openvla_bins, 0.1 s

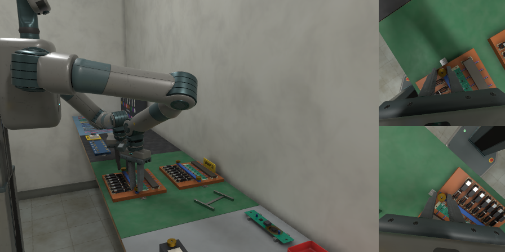R -220 254 1221, -1 97 22, -82 -14 56, 31. L -323 202 1440, -2 91 42, 100 0 4, 31. Base. Camera 565, 1 -98 -22

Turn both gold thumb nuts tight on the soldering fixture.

128 128 129 128 136 130 0 128 128 128 128 141 131 0 128 128 128
